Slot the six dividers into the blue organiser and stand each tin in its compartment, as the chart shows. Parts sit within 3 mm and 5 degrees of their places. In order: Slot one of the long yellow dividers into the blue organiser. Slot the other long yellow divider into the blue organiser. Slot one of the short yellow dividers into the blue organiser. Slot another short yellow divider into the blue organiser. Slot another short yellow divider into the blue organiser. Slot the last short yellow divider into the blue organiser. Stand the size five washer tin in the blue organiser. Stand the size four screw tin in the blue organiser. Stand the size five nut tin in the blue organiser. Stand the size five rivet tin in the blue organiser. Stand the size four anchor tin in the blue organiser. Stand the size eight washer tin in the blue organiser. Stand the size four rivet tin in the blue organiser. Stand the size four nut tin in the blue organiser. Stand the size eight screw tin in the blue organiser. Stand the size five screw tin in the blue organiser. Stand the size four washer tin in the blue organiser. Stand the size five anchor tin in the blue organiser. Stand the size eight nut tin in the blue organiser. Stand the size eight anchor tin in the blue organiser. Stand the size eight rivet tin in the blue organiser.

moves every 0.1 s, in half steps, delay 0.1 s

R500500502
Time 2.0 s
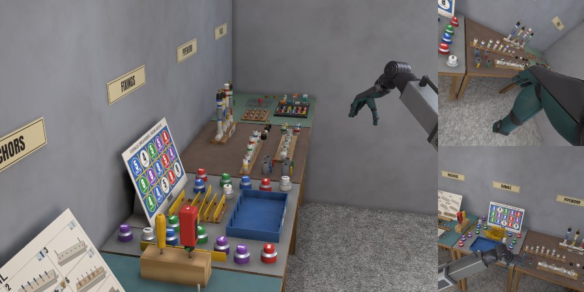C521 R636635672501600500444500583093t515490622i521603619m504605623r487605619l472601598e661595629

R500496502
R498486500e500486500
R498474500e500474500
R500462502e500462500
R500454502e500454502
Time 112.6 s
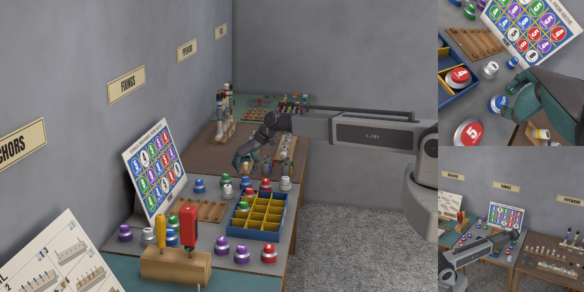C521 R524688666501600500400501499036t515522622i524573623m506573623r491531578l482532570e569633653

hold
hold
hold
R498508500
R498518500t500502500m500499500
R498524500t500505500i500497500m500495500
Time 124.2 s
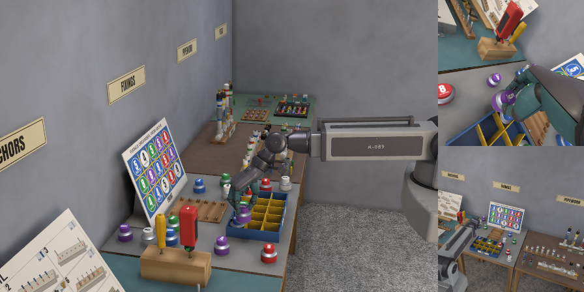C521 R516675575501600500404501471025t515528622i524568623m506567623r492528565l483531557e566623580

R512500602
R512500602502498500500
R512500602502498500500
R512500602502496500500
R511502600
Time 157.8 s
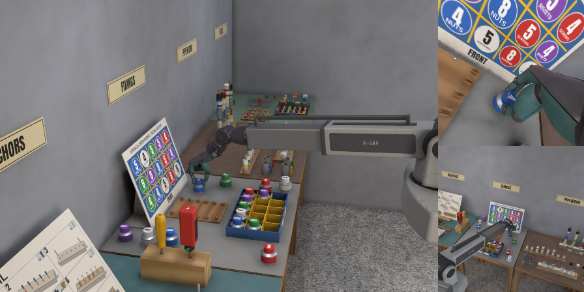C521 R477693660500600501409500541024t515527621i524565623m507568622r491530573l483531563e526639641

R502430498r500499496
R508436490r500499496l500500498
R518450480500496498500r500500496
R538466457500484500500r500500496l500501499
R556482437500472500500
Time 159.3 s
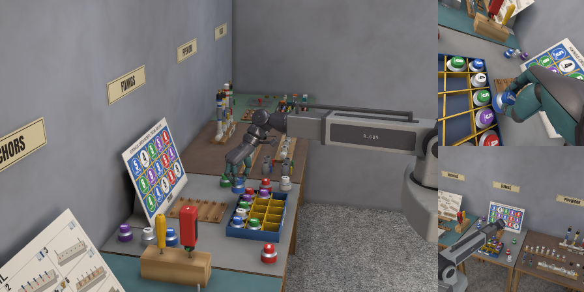C521 R516675619500600501417501444024t515527621i524565623m507568623r492529564l483531556e559623625

R569500424498438498500
R567502424497442497500
R564506429497454497500
R558512436498468498500
R543520452500482498500
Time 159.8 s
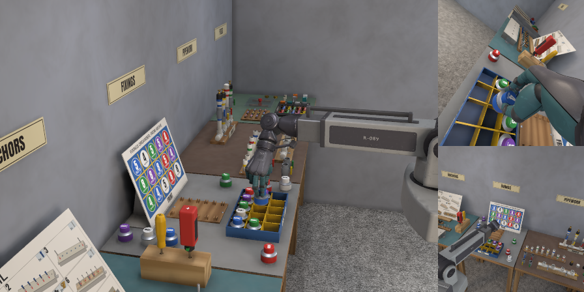C521 R535675599500600501457501410024t515527621i524565623m507568623r492529564l483531556e566623614

R527530472500492498500
R512530487
R503526497
R500516500
hold
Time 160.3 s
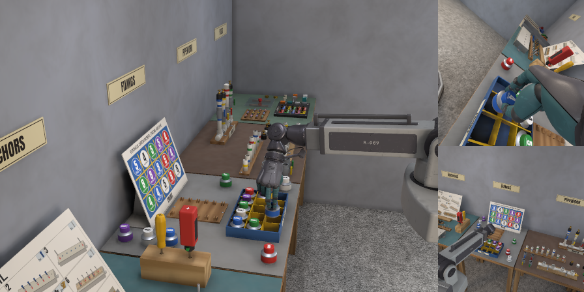C521 R542682591500600501465501406024t515527621i524565623m507568623r492529564l483531556e571629608

hold
hold
R500506502498500498500
R501512504496498499500
R501516504
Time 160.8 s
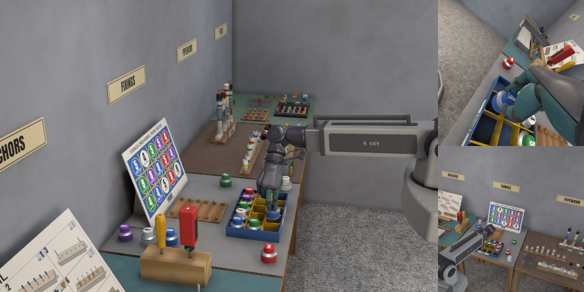C521 R542684591501600500465500406024t515527621i524565623m507568623r492529564l483531556e570630608

R500518502498500500500
R500522500
R498526500t501514496m499492497l501500501
R498528500
R498526502
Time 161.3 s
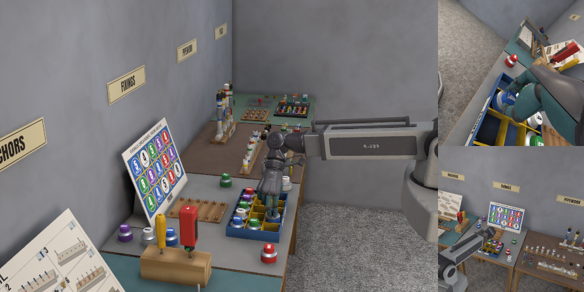C521 R543690591501600498465499406024t515527621i524565623m506567622r492529564l483531556e570635609

R500520502
R500512500
R498506500
hold
hold
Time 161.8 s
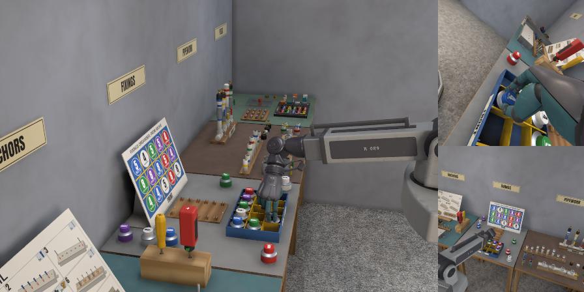C521 R543694591501600498466499406024t515527622i524565623m506567622r492529564l483531556e570638609

Rt501511497i499493498m500495498
R498500502t500504499i500498499m500498499r500500499
Rt500499500i500501500m500501500r500500501l500500501
Rr499500500l499500500
Rt500499500i500501500m500501500r500500499l500500499
R500496500t500499500m500501500r500500499l501500500
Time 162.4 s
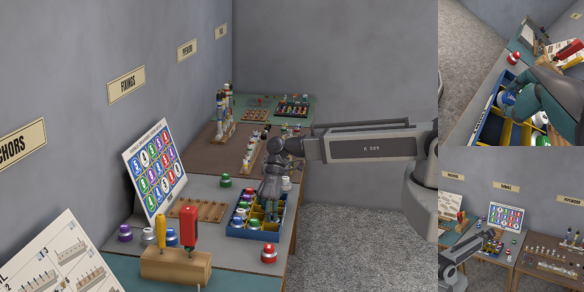C521 R543694591501600498466499406028t515525622i524567623m506569622r491529565l482531556e570638609

R500484500t500497500i500503500m500503500l501500500
R498472500t500498500i500502500m500502500
R496464493500498500500t500497500i500504500m500503500r500500503l500499504
R495464478500492500500t500499500i500505500r500499505l500500505
R490472455500476500500r500502509l500500509
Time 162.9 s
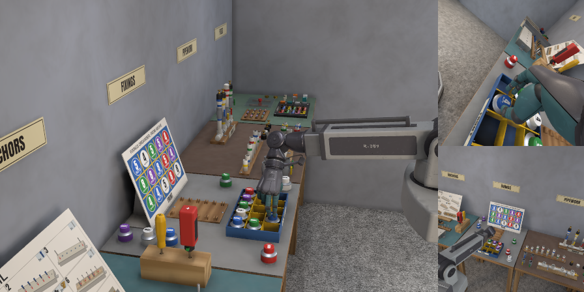C521 R542687590501600499467499406034t514522622i524571623m506572622r492529567l483531558e570634609

R484484434500458500500i500502500r500502507l500500506
R481492420500440500500r500501504l500501508
R480496416500430500500r499501504
R480500416500426500500l500501503
R482502416500426500500l500501502
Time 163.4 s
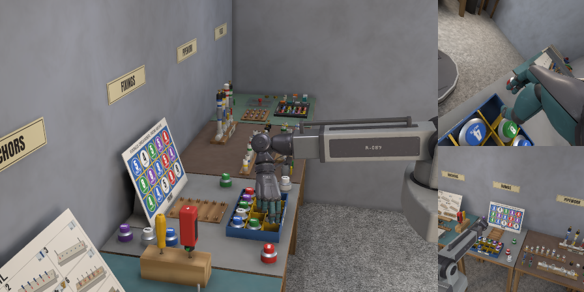C521 R539684570501600500515500401036t514522622i524574623m506573622r491530577l482531568e556630594

R482502416500428500500l500501502
R481504420498434500500l500501502
R482508428498448500500
R487514439500464500500
R492518463500480500500
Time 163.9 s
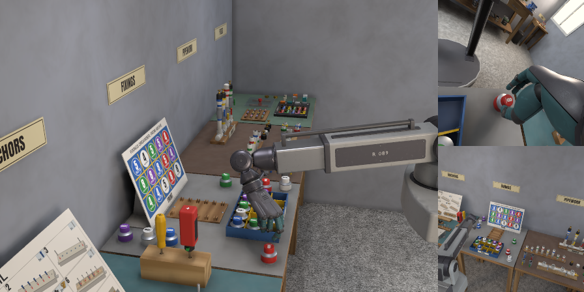C521 R534685549500600501568501426036t514522622i524574623m506573622r491531578l482532569e538631569

R496520482
R499514496
hold
hold
hold
hold
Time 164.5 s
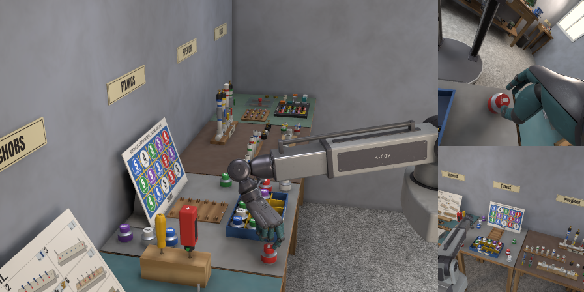C521 R534689545500600501572501430036t514522622i524574623m506573622r491531578l482532569e536634562

hold
R499498504
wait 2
R498500502
hold
R498502502
R500510502
R500518502t501501500i500497500m501499500
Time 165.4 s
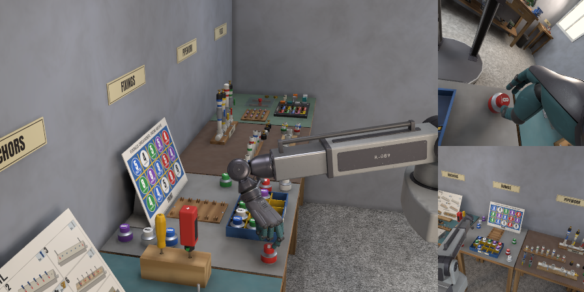C521 R534689545500600501572500430036t514522622i524574623m506573622r491531578l482532569e536634562

R500522502t501504500i500494500m501496500
R500524502i500494500
R500518502t500504501i500494500m500496501
R498510500t500504501m500496501
Rt500501500m499500500
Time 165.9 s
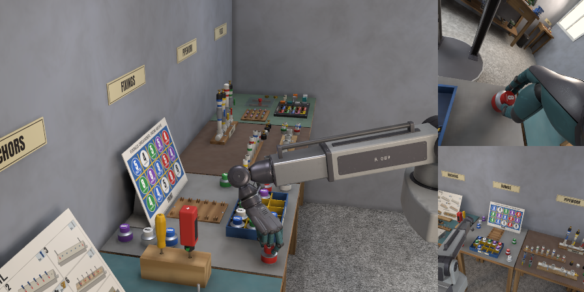C521 R534694545500600501572500430028t515525622i524567623m507569623r491531578l482532569e536639562

R500502502t500506498i499495499m500498499r500500498l501500500
Rt501512495i498493498m500495497r501499496l501499497
R498500502t501515495i498492498m500494498l501499496
R498498502r500499496l501499496
R498492502t502515496i499490498m499493498r500499496l501500496
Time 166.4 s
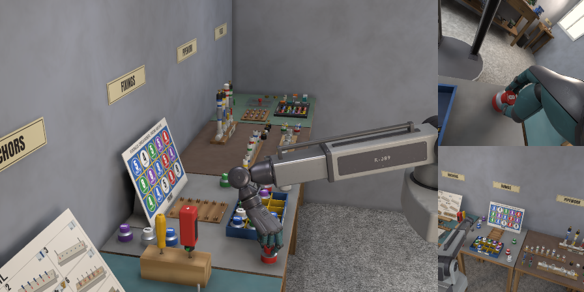C521 R534694545500600501572500430025t515526621i524566623m506567622r492530575l483531567e536639562

R500480502r500499496l501500496
R500468502m500493498r500499496l501500496
R498448502m500494498r500499496l501500496
R499432504r500499496l500500496
R503434514500502498500r500499496
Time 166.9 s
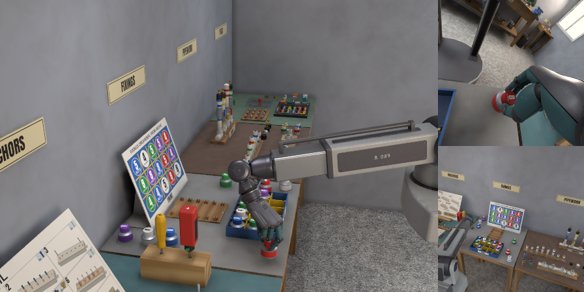C521 R534687545500600501572501430025t515526622i524566623m506567623r492529570l484531560e536633562

R506450527500508498500r500500496
R510468555500522500500
R515482581500540500500
R520492592500556500500r500500497
R520496592500564500500
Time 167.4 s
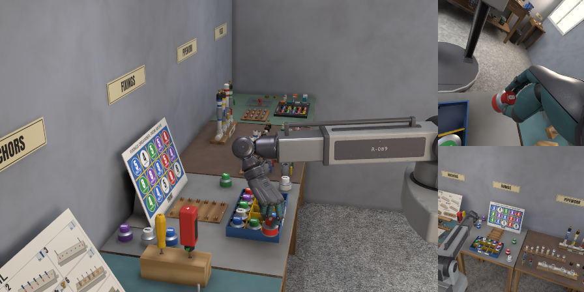C521 R536675556500600501559500419025t515526622i524566623m506567623r492528566l483531557e541623575

R520498592500568500500
R520500592500570500500
R519500590502570500500
R519500590502568500500
R518500590502568500500
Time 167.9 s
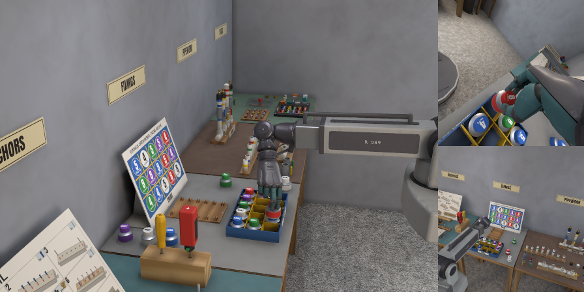C521 R541675581501600500499500400025t515526622i524566623m506567623r492528565l483531557e561623601

R518500590502568500500
R518502590502568500500
R517502588502566502500
R516506583502554502500
R517512576502538500500
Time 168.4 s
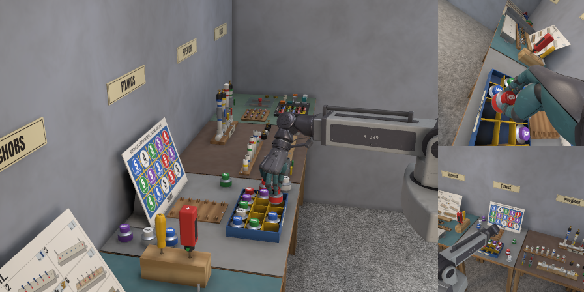C521 R546675605501600500439500420025t515526622i524566623m506567623r492528564l483531557e580623616

R512522557502522500500
R508528537502510500500
R502530518
R499526506
R498514500
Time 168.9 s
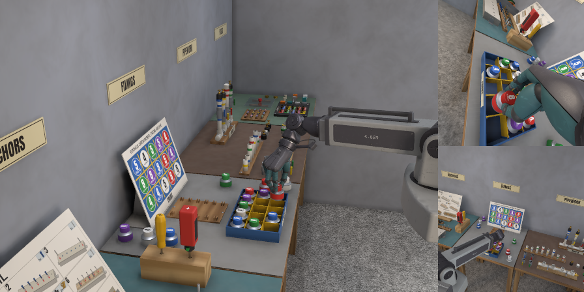C521 R549681618501600500425500434025t515526622i524566623m506567623r492528564l483531557e587627624

hold
hold
Rt503516495
hold
R498502500
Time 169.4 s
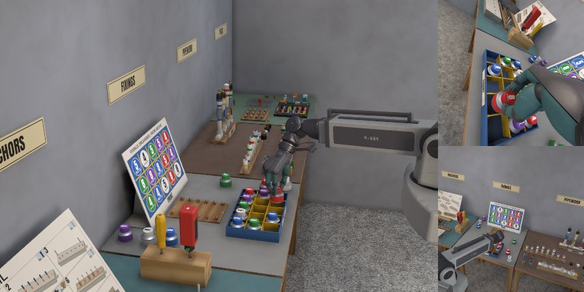C521 R549682618501600500425501434025t515526622i524566623m506567623r492528564l483531557e586629624

R498502498
hold
hold
hold
R500506502498500500500
R500512502496498501500
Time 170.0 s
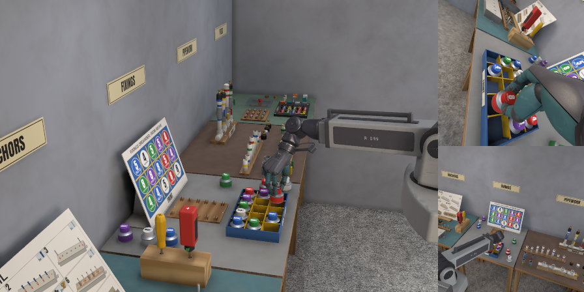C521 R549683618501600500425501434025t515527622i524566623m506567623r492528564l483531557e586629624

R500516502
R498518500
R498524500
R498528500
R498528502
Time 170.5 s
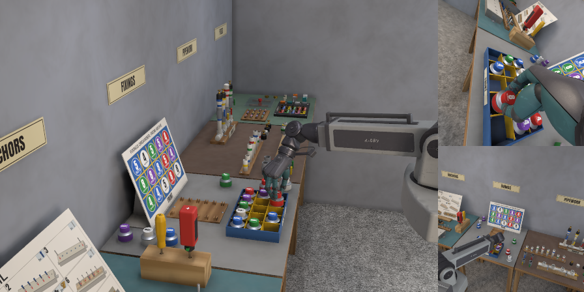C521 R549688618500600499426499433025t515527622i524566623m506567623r492528564l483531557e586633625

R498526502
R500520500
R500512500
hold
R498502500
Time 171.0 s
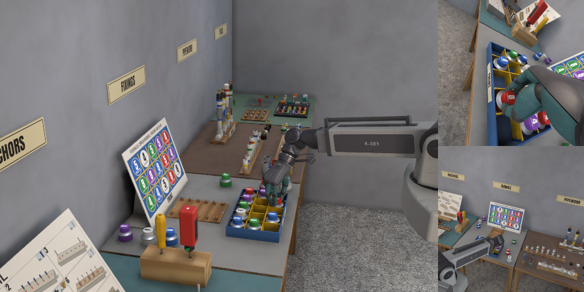C521 R549694618500600499426499433025t515527622i524566623m506567622r492528564l483531557e586638625

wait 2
Rt501512497i499493499m500496499
R498500500t500504499i500498500m500499500r500500499
Rt500499500i500501500m500501500r500500501l501500500
Rr499500500l500500499
Rt500499500i500501500m500501500r500500499l499500500
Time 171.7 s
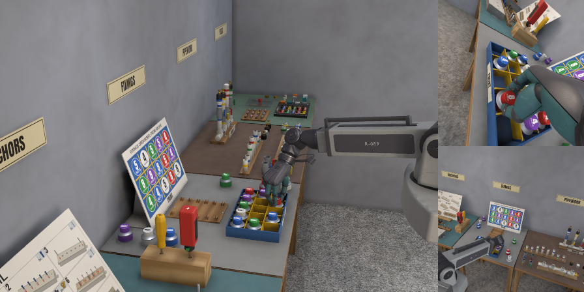C521 R549694618500600499426499433028t515525622i524567623m506568623r492528565l483531557e586638625

R498498500m500501500r500500499l500500501
R498488500t500497500i500503500m500503500l500500501
R498476502t500499500i500501500m500501500
R499466506t500497500i500504500m500503500r500500502l500500502
R497464515500504500500t500499500i500504500r500501505l500500505
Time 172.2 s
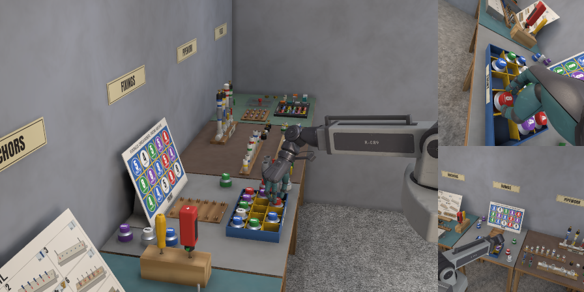C521 R549690618500600499426499433032t515523622i524569623m506570623r492528565l482531557e586636625

R494470538500518500500r500501505l500500509
R493482561500534500500m500501500r499503507l500501509
R490492576502550500500r499502506
R487496583502562500500r499502504l500502504
R488498586502568500500r500501503l500501502
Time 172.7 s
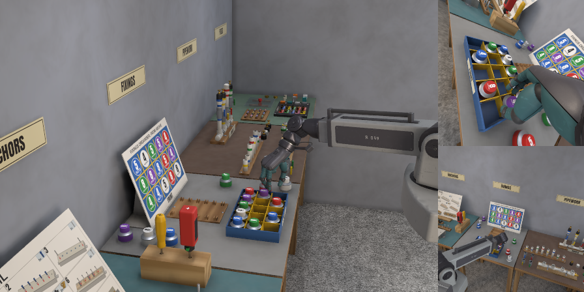C521 R547684632500600499409500458036t515522622i524573623m506573623r491531575l482532567e588630631

R488500586502568500500r500500502l500501502
R489502582502564500500
R488506578502558500500r500500501
R490510568502546500500
R492516557504532499500
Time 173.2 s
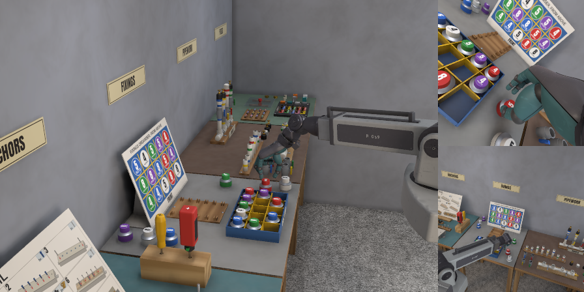C521 R544685654501600499401501514036t515522622i524573623m506573623r491531578l482533569e590630636

R494520536504516499500l501500502
R496520517
R499512504l500500501
R500504500500500500500
hold
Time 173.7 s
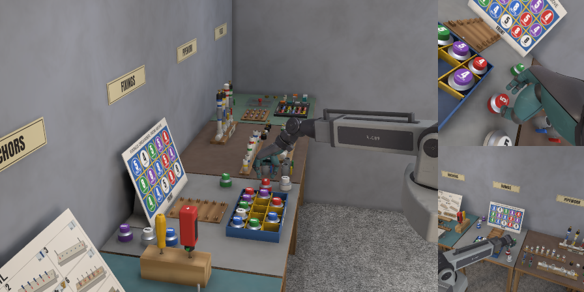C521 R543689660501600500403501524036t515522622i524573623m506573623r491532578l482533570e588634640

R498502500
hold
hold
R498508500
R498518500t500502500i499495499m500498500
R498524498t500505500i499492499m500495500
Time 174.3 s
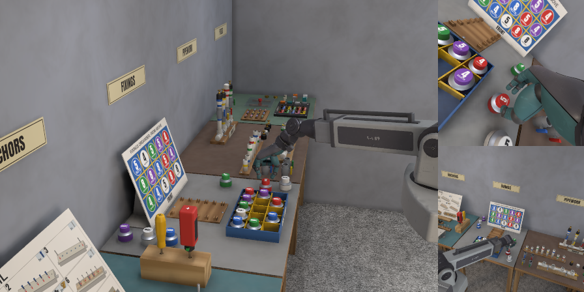C521 R543689660501600500403501524036t515522622i524573623m506573623r491532578l482533570e588634640

R498524498i500493500
R498518500t500501500i500497500m500495500
R500512502t500502500i500501500m500499500
Rt501507498i499499499m500498499r500499497l501499498
Rt501511497i499497499m500497498r500499496l502499496
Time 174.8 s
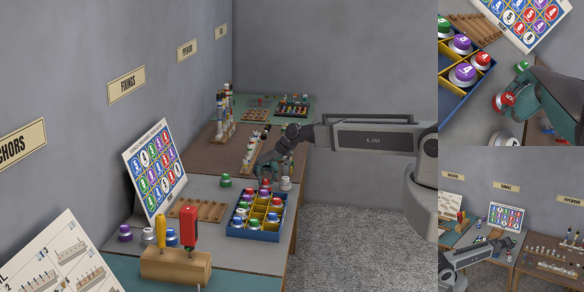C521 R543694660501600500403501524028t515525622i524567623m506568623r491532578l482533570e588639640

Ri499496499r500499496
R498500500i499494499m500495499r500499496l502499496
R498498500r500499496l501499496
R498494500r500499496l501499496
R498482500t501509498m500495498r500499496l501499496
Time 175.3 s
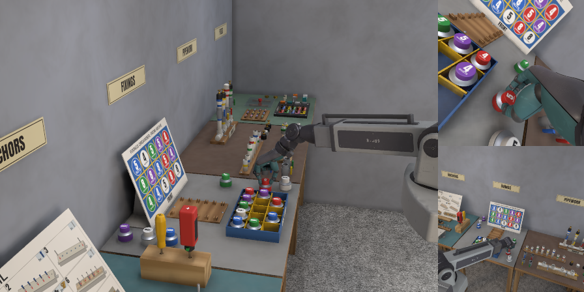C521 R543694660501600500403501524025t515527621i523567623m506568623r492530573l483531564e588639640

R498466500t501510498r500499496l501500496
R498446500r500499496
R498432498500502500500r500499496
R496438489500508500500t500511497r500500496l500501498
R493452477500516500500t501513496i499493499m500494498r500500496
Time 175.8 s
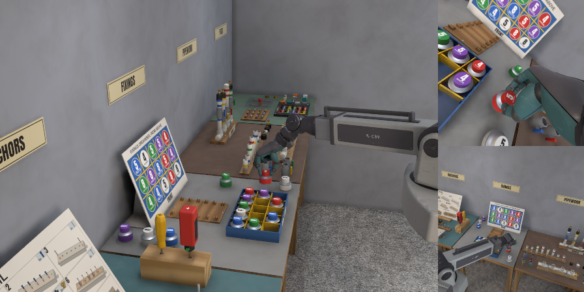C521 R543683660501600500403501525025t515527622i523567623m506567622r492529568l484530558e588629639

R490470463500536500500t501514496m500493498
R486484454500556500500i499492499m500492498r500500497
R484492452500566500500t501514496i499492498
R482496453500568500500
R484500452500570500500
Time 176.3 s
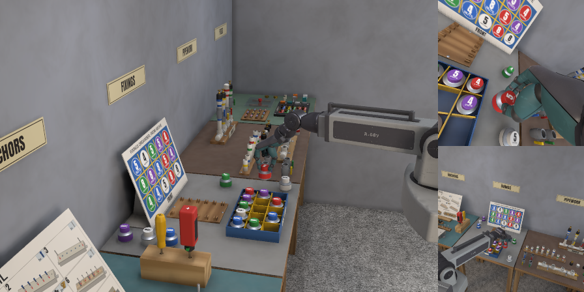C521 R541675650501600500420501560025t515527622i523566623m506567623r492529565l483531556e585623622

R489500449500572500500
R493500448500572500500
R491500449500570500500
R489502451500570498500
R489504451500570498500
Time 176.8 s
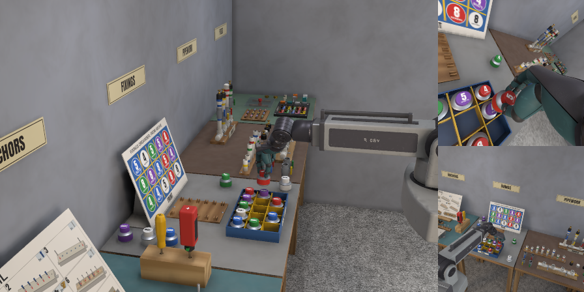C521 R538675636500600501473499596025t515527622i523566623m506567623r492529565l483531556e572623601

R489508451500566498500
R490512453498558498500
R492522461498540498500
R494530471498522498500
R497530484498510498500
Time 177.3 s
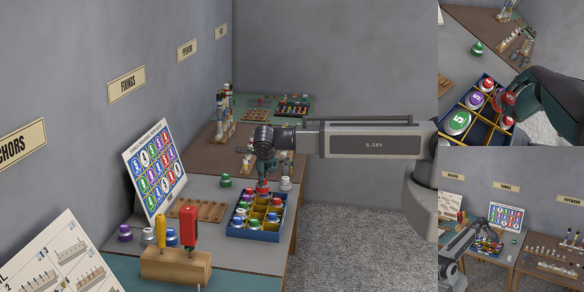C521 R536677624500600502526498596025t515527622i523566623m506567623r492529565l483531556e556625590

R497526495
R498516500
R498506502
hold
hold
